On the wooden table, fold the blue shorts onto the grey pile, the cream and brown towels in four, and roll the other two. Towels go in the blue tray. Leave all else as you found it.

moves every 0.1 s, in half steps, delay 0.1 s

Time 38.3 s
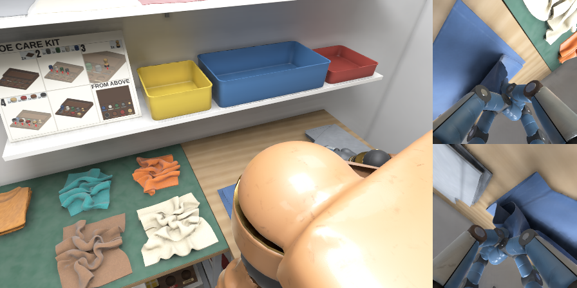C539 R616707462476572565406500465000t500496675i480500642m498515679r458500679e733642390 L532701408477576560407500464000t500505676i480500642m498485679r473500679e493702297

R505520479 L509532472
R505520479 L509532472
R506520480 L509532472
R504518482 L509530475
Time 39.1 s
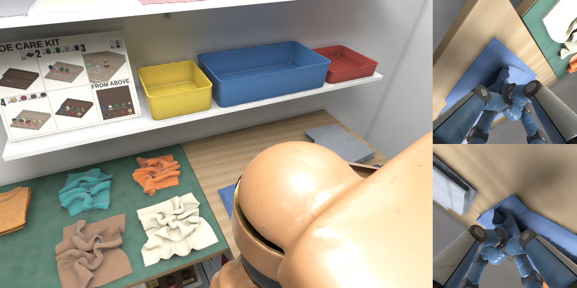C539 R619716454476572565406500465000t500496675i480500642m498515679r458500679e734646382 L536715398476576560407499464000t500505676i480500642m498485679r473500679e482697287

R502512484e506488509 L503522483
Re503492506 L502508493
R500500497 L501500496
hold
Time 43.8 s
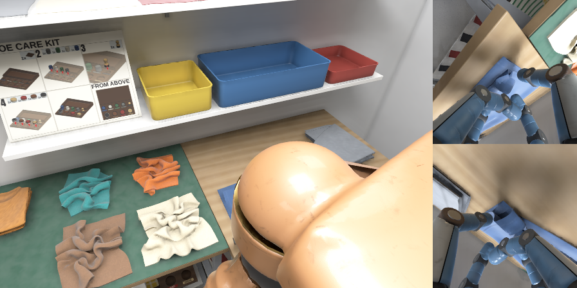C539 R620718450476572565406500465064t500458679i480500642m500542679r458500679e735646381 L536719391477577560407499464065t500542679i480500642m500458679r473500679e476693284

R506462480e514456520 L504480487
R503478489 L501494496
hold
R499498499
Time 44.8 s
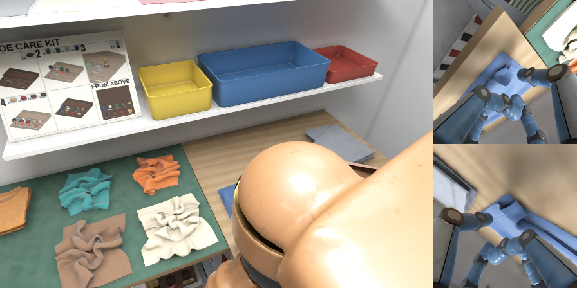C539 R621711447476572565406500465064t500458679i480500642m500542679r458500679e738637385 L537714389477577560407499464065t500542679i480500642m500458679r473500679e477694284

R499460499e500460500 L499460499e499460499
R499450499e501454501 L497452497e501460499
R500444497e503450503 L499446496e504462501
R500452497e501454501 L500452497e503462500
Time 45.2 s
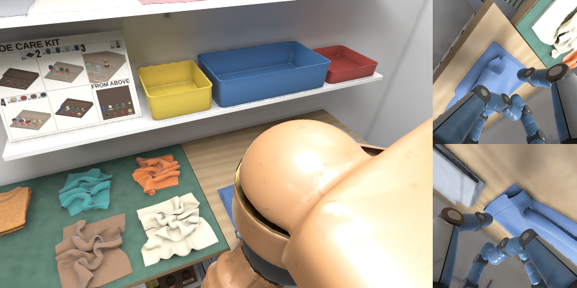C539 R621701447476572565406500465064t500458679i480500642m500542679r458500679e738629385 L536705389477577560407500464065t500542679i480500642m500458679r473500679e477686285

R499456499e501456501 L500456500e501460501
R497458497e500458500 L499458499e500458500
R497456497e500458500 L499458499e499458499
R499456499e500458500 L499458499e499458499
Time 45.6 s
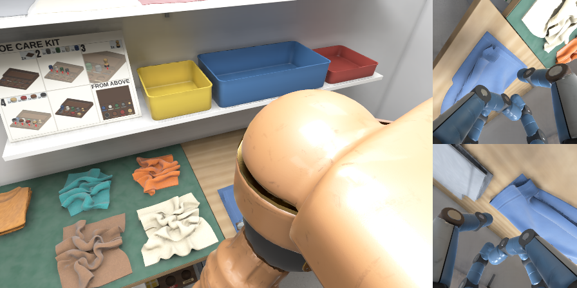C539 R621691447476572565406500465064t500458679i480500642m500542679r458500679e738619385 L536695389477577560407499464065t500542679i480500642m500458679r473500679e477676285

R500456497e500456500 L500458497e499458499
R500458497e501458499 L500458497e499458499
R499462496e500460497 L500462497e496456499
R497470497e499466499 L497472497e494456497
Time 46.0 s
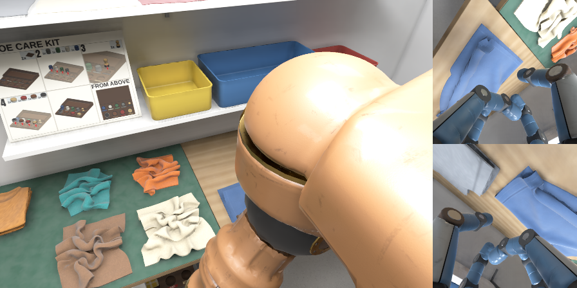C539 R621682447476572565406500465064t500458679i480500642m500542679r458500679e738609385 L537685390477577560407500464065t500542679i480500642m500458679r473500679e477667285

R499482499 L497484497e494474497
hold
hold
hold
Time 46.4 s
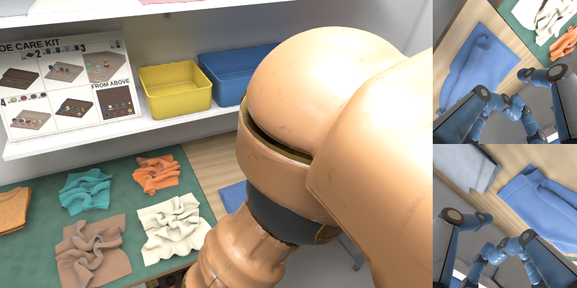C539 R621679447476572565406500465064t500458679i480500642m500542679r458500679e738605385 L536683389477577560407499464065t500542679i480500642m500458679r473500679e476661284

hold
Lt500503500m500496500r497500500
Lt500520501m500487502r493500499
Lt500521501m500486502
Lt500521501m500486502r493500499
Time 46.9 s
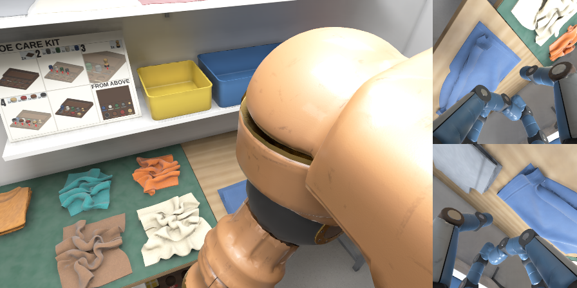C539 R621679447476572565406500465064t500458679i480500642m500542679r458500679e738605385 L536682389477577560407500464084t500554680i480500642m500451680r469500678e476661284

Lt500521499m500487501r490500501
Lm500488500r489500501
Lm500489499r489500501
Lm500489499r489500501
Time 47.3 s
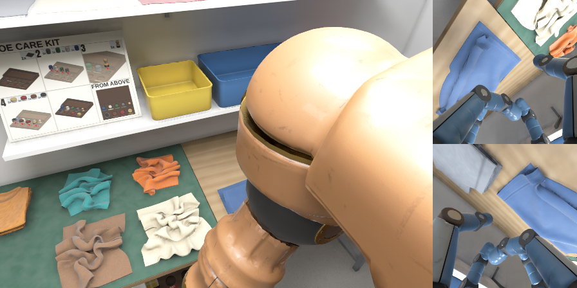C539 R621679447476572565406500465064t500458679i480500642m500542679r458500679e738605385 L536682389477577560407500464123t500578679i480500642m500435681r458500679e476661284

Lm500489499r488500501
Lm500490499r488500501
Lt500501500m500493499r488500500
Lr489500500
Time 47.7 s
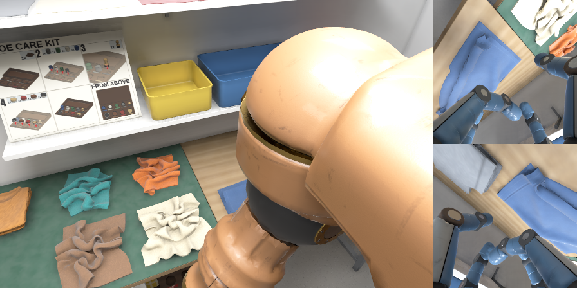C539 R621679447476572565406500465064t500458679i480500642m500542679r458500679e738605385 L536682389477577560407500464137t500579679i480500642m500423680r444500680e476661284

Lr489500499
Rt500484500m500509500r491500500 Lr489500499
Rr489500501
Rt500485500m500510500r489500501 Lr495500500
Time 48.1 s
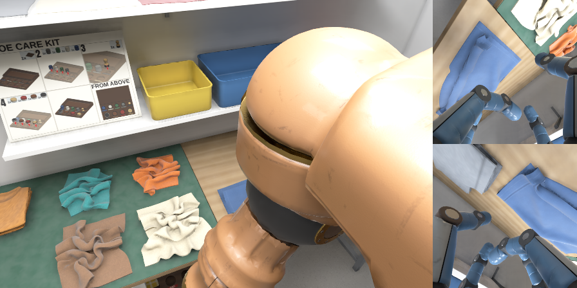C539 R621679447476572565406500465077t500450679i480500642m500546679r454500679e738605385 L536682389477577560407500464140t500580679i480500642m500420679r431500679e476661284

Rm500510500r489500500
Rm500509500r489500500
Rr489500500
Rr489500499
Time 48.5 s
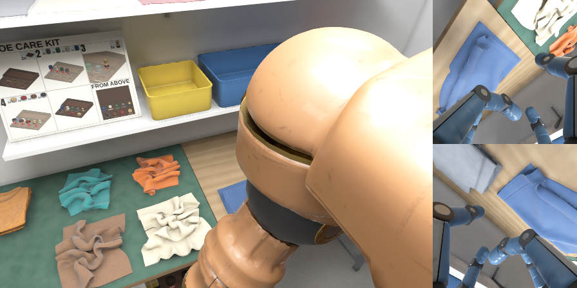C539 R621679447476572565406500465098t500440679i480500642m500558679r441500680e738605385 L536682389477577560407500464140t500580679i480500642m500420679r428500679e476661284

Rr489500499
hold
hold
hold
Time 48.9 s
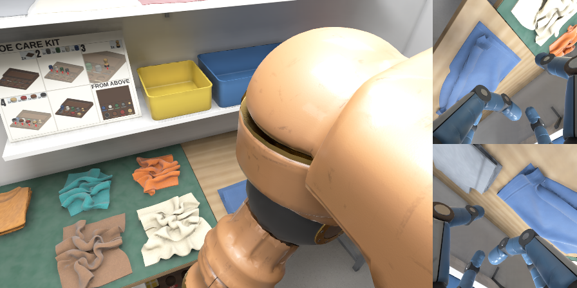C539 R621679447476572565406500465100t500440679i480500642m500560679r429500679e738605385 L536682389477577560407500464140t500580679i480500642m500420679r428500679e476661284

R483502505490494496500 L501500521493496496500
R467506512479490490500r499500500 L505500545483492491500
R463506519476490487500 L506500555479490490500
R462504518476490487500 L506500555479490490500
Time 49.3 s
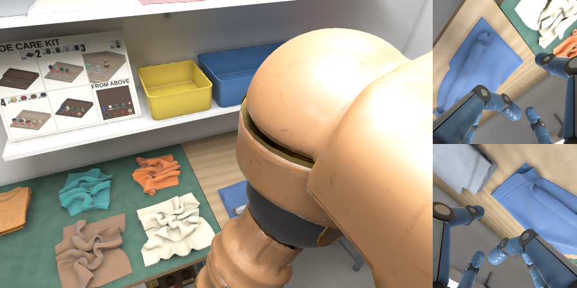C539 R616680449476579556408501460100t500440679i480500642m500560679r428500679e734601395 L537683396478582552408500461140t500580679i480500642m500420679r428500679e485666288

R463504514475490488500 L506500552479490490500
R463502511476490490500 L504498547482488490500
R469502511480492491500 L504498538483490491500
R474502508483492491500 L504500533487494493500
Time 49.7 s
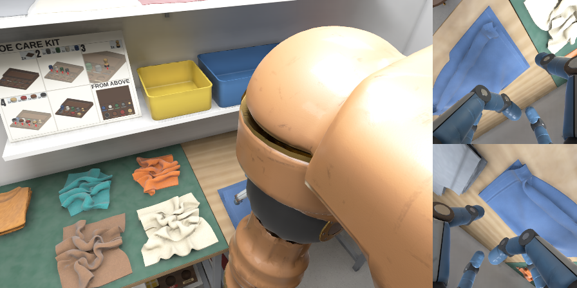C539 R609682452480590539411501454100t500440679i480500642m500560679r428500679e724594416 L539683407482591537412501453140t500580679i480500642m500420679r428500679e509674301

R477502508486492491500 L504500530489494494500
R479500507489494494500 L503500520493494496500e562504529
R483500505490496496500 L500498508e537502512
R484500504490498496500 L497496503500500500500e523500506
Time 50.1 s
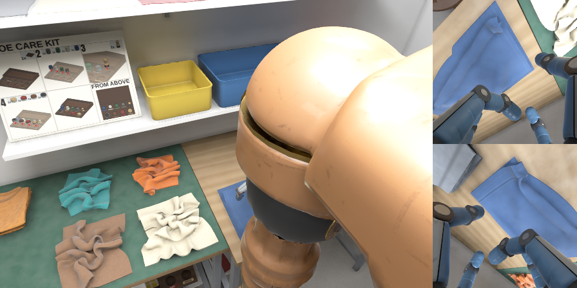C539 R604683454484594529414501449100t500440679i480500642m500560679r428500679e716588426 L540684413484594529413501450140t500580679i480500642m500420679r428500679e524675309

R486500503490496496500 L499498499500500500500
R487502504490496496500 L499500499
R487500504493496496500
hold
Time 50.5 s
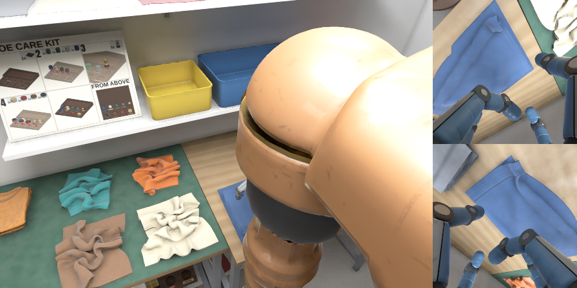C539 R601684455486597521415500447100t500440679i480500642m500560679r428500679e710586432 L539684413484594529413501450140t500580679i480500642m500420679r428500679e527675310

R497498497
hold
hold
hold
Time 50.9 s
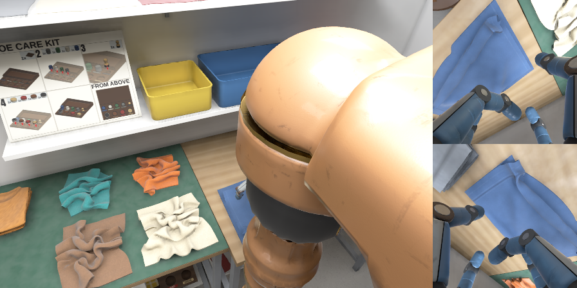C539 R601684455487597521416500446100t500440679i480500642m500560679r428500679e709585433 L540684413484594529413501450140t500580679i480500642m500420679r428500679e527675310

hold
L500498497
L501498499
L504498499
L504498499501500499500
L504498499500500497500
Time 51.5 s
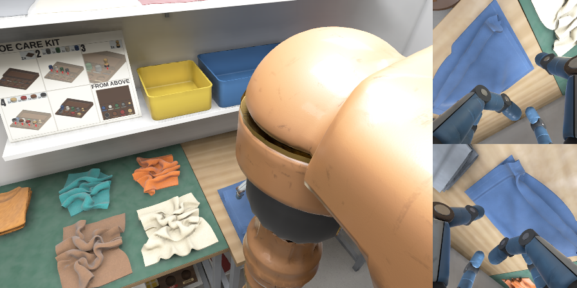C539 R601684455487597521416500446100t500440679i480500642m500560679r428500679e709585433 L540684414484594529413501450140t500580679i480500642m500420679r428500679e527675310

L504498499500500497500
L506498500
L507498502501500499500
L508496503500500497500
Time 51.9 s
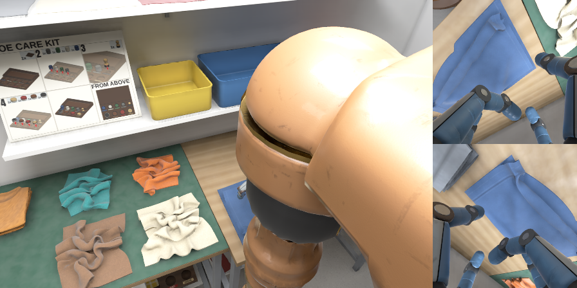C539 R601684455487597521416500446100t500440679i480500642m500560679r428500679e709585433 L541684414486595529413502450140t500580679i480500642m500420679r428500679e527675310

L510496502501500496500
L510496502
L508496503500500497500
L510496504501500496500
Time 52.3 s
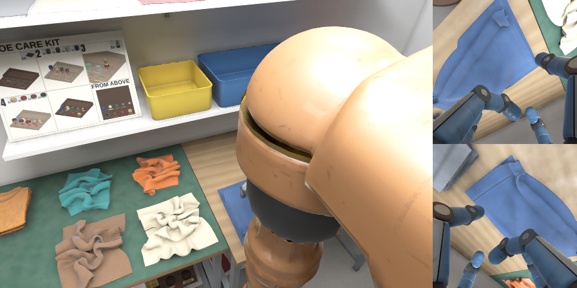C539 R601684455487597521416500446100t500440679i480500642m500560679r428500679e709585433 L544683415488595530414504450140t500580679i480500642m500420679r428500679e528675311

L511496506
L511494506501500496500
L513492504
L511492506503502497500
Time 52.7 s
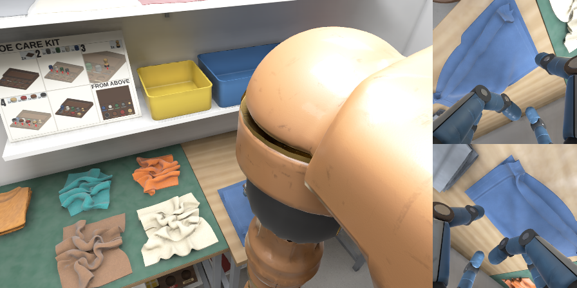C539 R601684455487597521416500446100t500440679i480500642m500560679r428500679e709585433 L547682417490595530414507450140t500580679i480500642m500420679r428500679e530675313

L511494506503502497500
L511494506501500496500
L511492509501500496500e503498514
L510492510501500496500e498498516
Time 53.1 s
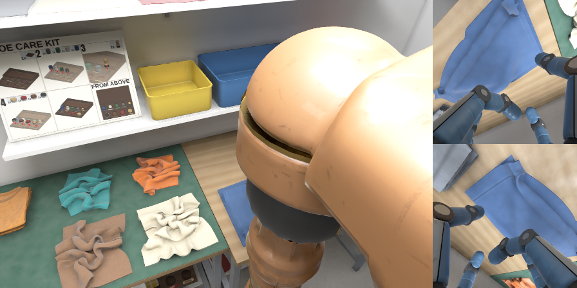C539 R601684455487597521416500446100t500440679i480500642m500560679r428500679e709585433 L550681419493595532414510451140t500580679i480500642m500420679r428500679e531675315

L510490513504500496500
L515488516504500496500
L515486519504500496500
L513486516504500496500
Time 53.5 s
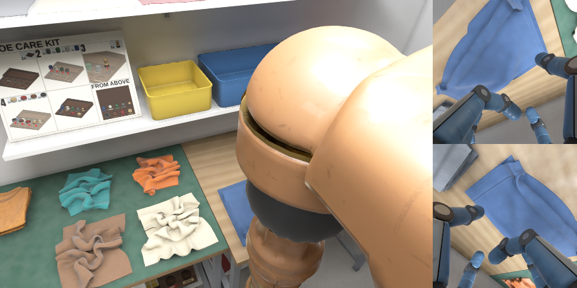C539 R601684455487597521416500446100t500440679i480500642m500560679r428500679e709585433 L552680421494594533414512451140t500580679i480500642m500420679r428500679e532675317

L508490511e494498520
L507490510503502497500e491498520
L504488513503500497500e491498520
L503490511503500497500e491498520
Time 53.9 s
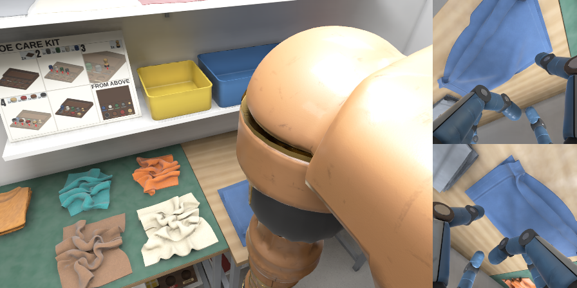C539 R601684455487597521416500446100t500440679i480500642m500560679r428500679e709585433 L554677425496594535414515451140t500580679i480500642m500420679r428500679e531674321

L504492510e491498517
L501492510503500497500e491498517
L500492508e490498515
L498494507e487498515
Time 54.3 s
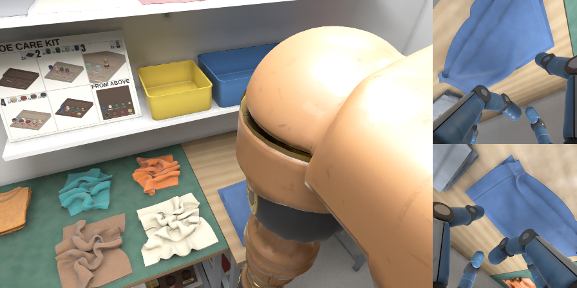C539 R601684455487597521416500446100t500440679i480500642m500560679r428500679e709585433 L555676428498593536414517451140t500580679i480500642m500420679r428500679e529674324

L497496508e486496514
L496498507503500500500e486496514
L496498507e484498513
L494498506e483498514
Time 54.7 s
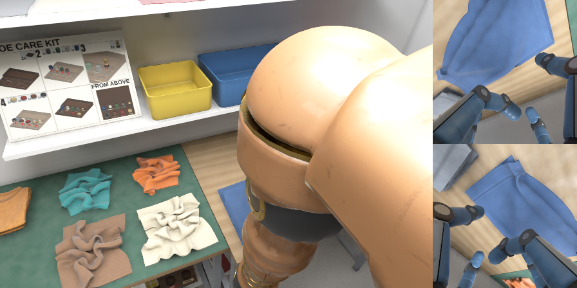C539 R601684455487597521416500446100t500440679i480500642m500560679r428500679e709585433 L555675430498593537414518451140t500580679i480500642m500420679r428500679e527673326

L493500504e481496513
L491502503499500501500e480496511
L490502501e480496511
L489504500500500503500e477498508
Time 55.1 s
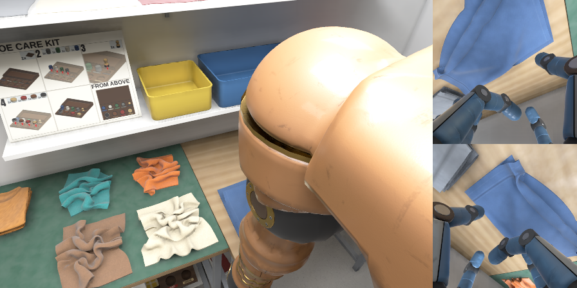C539 R601684455487597521416500446100t500440679i480500642m500560679r428500679e709585433 L553675432497593537414517451140t500580679i480500642m500420679r428500679e523673328

L487506498e476498507
L489508497499500501500e477496505
L487510496e477496505
L486510494499500501500e474496505
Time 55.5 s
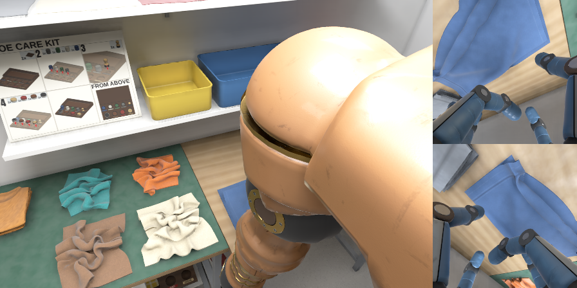C539 R601684455487597521416500446100t500440679i480500642m500560679r428500679e709585433 L551677432496593537414515451140t500580679i480500642m500420679r428500679e519672329

L485512493497500503500e474496505
L485514493497500503500e476496504
L486514491497500503500e475496503
L485514490496500501500e475496503
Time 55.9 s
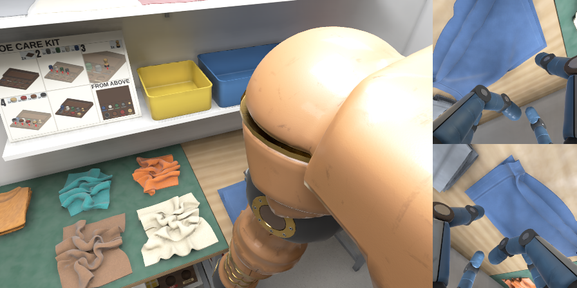C539 R601684455487597521416500446100t500440679i480500642m500560679r428500679e709585433 L548680431494593535414513451140t500580679i480500642m500420679r428500679e514672328

L485516490496498501500e476496501
L485516487496498501500e476496498
L486516486496500501500e476496498
L486518486496500501500e476496498
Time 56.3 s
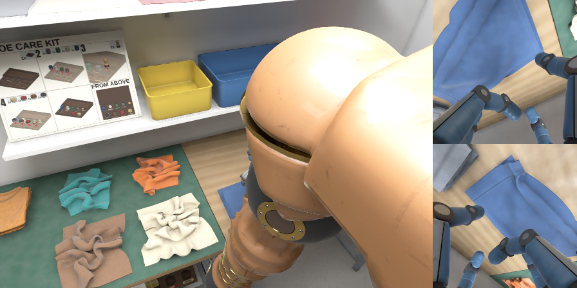C539 R601684455487597521416500446100t500440679i480500642m500560679r428500679e709585433 L545684429492594533414510450140t500580679i480500642m500420679r428500679e510672327

L485518484494498503500e477496497
L485518484e479496495
L486518486496500501500e479498495
L486518483496500501500e482498496
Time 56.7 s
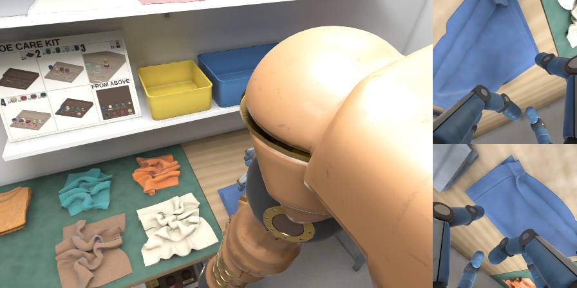C539 R601684455487597521416500446100t500440679i480500642m500560679r428500679e709585433 L542688426490595530414507449140t500580679i480500642m500420679r428500679e506671325

L487516481496500501500e484496496
L489516483496498501500e487496496
L489516483496498501500e489496497
L489514483496500501500e490498496
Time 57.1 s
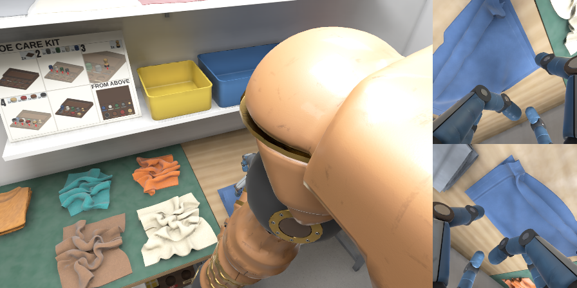C539 R601684455487597521416500446100t500440679i480500642m500560679r428500679e709585433 L539692423489596527415505448140t500580679i480500642m500420679r428500679e502671322

L490514484496500501500e492498497
L492514486496500501500
L492512486496498501500
L492510486
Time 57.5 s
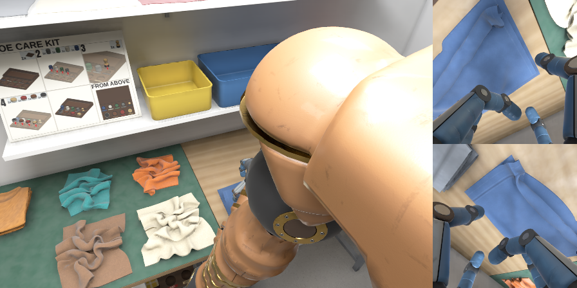C539 R601684455487597521416500446100t500440679i480500642m500560679r428500679e709585433 L537695420488596524415502448140t500580679i480500642m500420679r428500679e499671321

L493508487497500500500
L494508489497500500500
L494508491
L494506491497500500500
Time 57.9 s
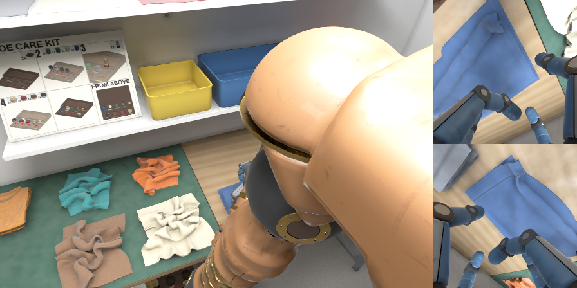C539 R601684455487597521416500446100t500440679i480500642m500560679r428500679e709585433 L536698418487597522415501447140t500580679i480500642m500420679r428500679e498670319

L497504491
L499502493
L497500494
hold
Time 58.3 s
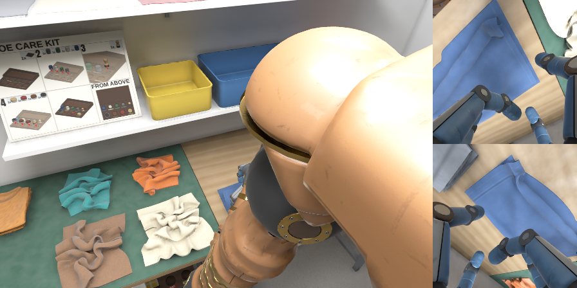C539 R601684455487597521416500446100t500440679i480500642m500560679r428500679e709585433 L536699417487597521415500447140t500580679i480500642m500420679r428500679e497670318

hold
hold
Le486494508
Le463486519
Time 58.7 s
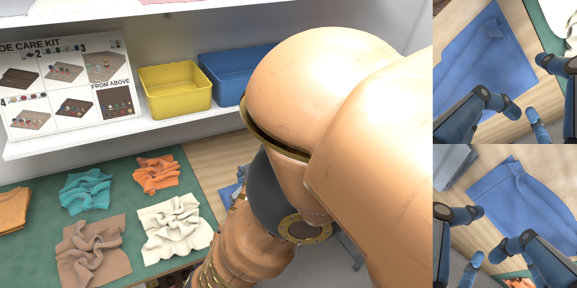C539 R601684455487597521416500446100t500440679i480500642m500560679r428500679e709585433 L536699417487597520415500447140t500580679i480500642m500420679r428500679e497670318

Le450480526
Le449476528
Le449474528
Le450472529
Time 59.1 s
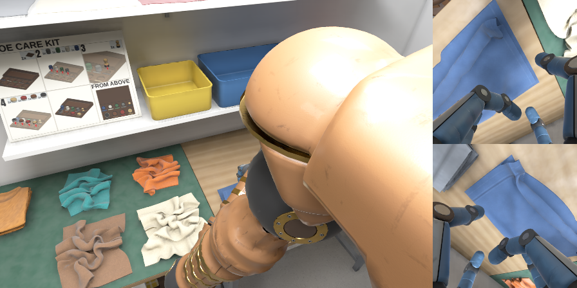C539 R601684455487597521416500446100t500440679i480500642m500560679r428500679e709585433 L535699417487597521415500447140t500580679i480500642m500420679r428500679e487666323

L500500497e452470531
Le453468532
Le453466532
Le454464533
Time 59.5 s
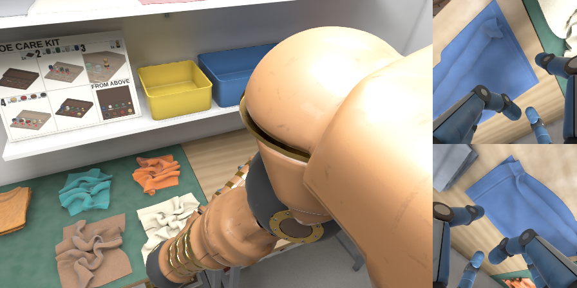C539 R601684455487597521416500446100t500440679i480500642m500560679r428500679e709585433 L536699417487597521415500447140t500580679i480500642m500420679r428500679e476660329

Le456462535
Le457460536
Le460458536
Le463456536
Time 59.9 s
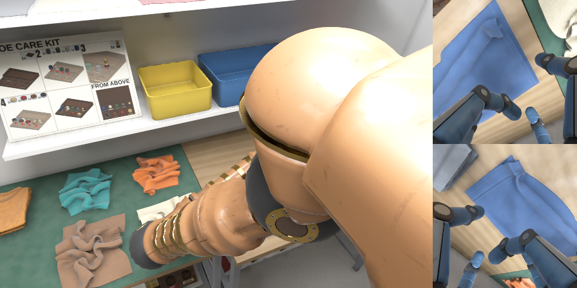C539 R601684455487597521416500446100t500440679i480500642m500560679r428500679e709585433 L535699417487597521415500447140t500580679i480500642m500420679r428500679e466651337

Le464454538
Le467454538
hold
Le494488508
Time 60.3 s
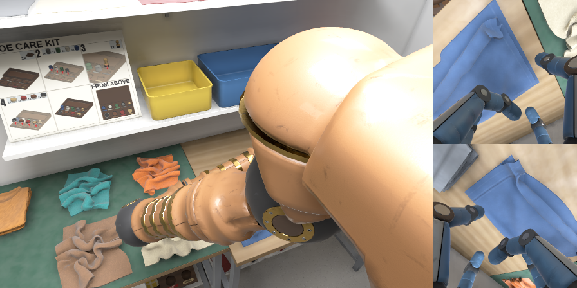C539 R601684455487597521416500446100t500440679i480500642m500560679r428500679e709585433 L535699417487597521415500447140t500580679i480500642m500420679r428500679e458641345

hold
hold
hold
hold
R490526496 L508514503
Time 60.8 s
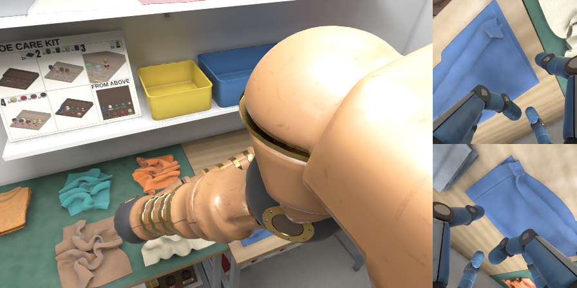C539 R601684455487597521416500446100t500440679i480500642m500560679r428500679e709585433 L536699417487597520415500447140t500580679i480500642m500420679r428500679e457640346

R482552496 L518528510
R480562497 L521534513
R482560496500502500500 L520534512
R480560494 L521534510
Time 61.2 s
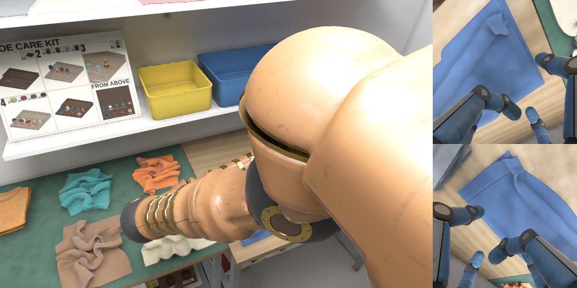C539 R598694455487597520416500446100t500440679i480500642m500560679r428500679e706592434 L539704419487597520415500447140t500580679i480500642m500420679r428500679e461642348

R480560494 L523532509
R479558493 L523532509
R482556493 L520532509
R489544494 L513528504
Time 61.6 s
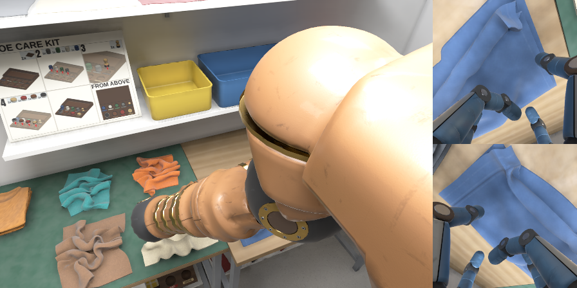C539 R594708454487597520415500447100t500440679i480500642m500560679r428500679e700603434 L544712422487597520415499447140t500580679i480500642m500420679r428500679e466644350

R497530494 L503522497
R500524492 L502518493
R502522493 L502518493
R500522494 L501518496
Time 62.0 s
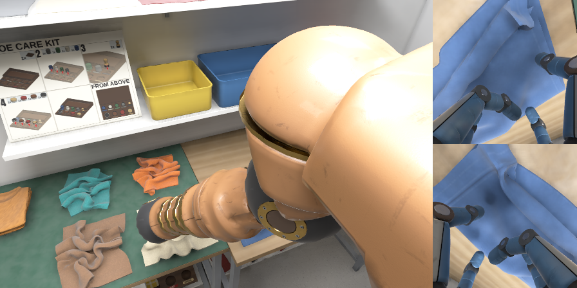C539 R592716453487597520415500447100t500440679i480500642m500560679r428500679e698608433 L546718422487597520415500447140t500580679i480500642m500420679r428500679e468646350

R500524494 L501520496
R500526494 L502520493
R502522493 L503518492
R506512483 L506510483
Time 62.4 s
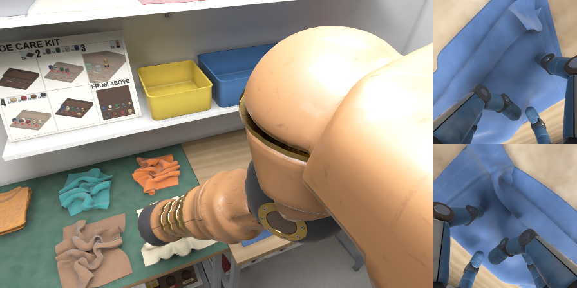C539 R593722453487597520415500447100t500440679i480500642m500560679r428500679e697612431 L546723422487597520415500447140t500580679i480500642m500420679r428500679e469647349

R512502472 L510502473
R515498466 L513498468
R515498466 L512498466
R515500469 L513498468
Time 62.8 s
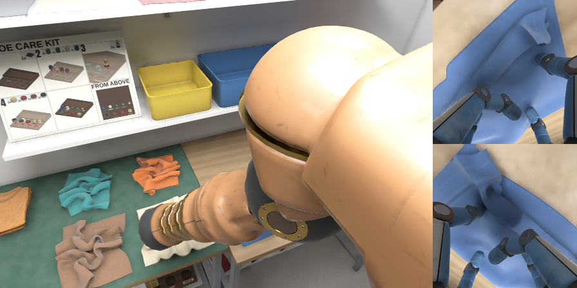C539 R595724448487597521415500447100t500440679i480500642m500560679r428500679e699613429 L549724417487597521415500447140t500580679i480500642m500420679r428500679e470649347

R513500468 L515500469
R512498469 L513500468
R513498468 L513500468
R515500469 L512498469
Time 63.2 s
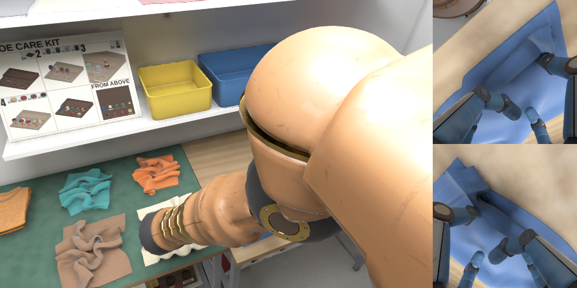C539 R598724441487597521415500447100t500440679i480500642m500560679r428500679e703614426 L552724410487597521415500447140t500580679i480500642m500420679r428500679e470650345

R513500468 L513498468
R513498468 L513500468
R515498469 L513500468
R515500469 L512498469
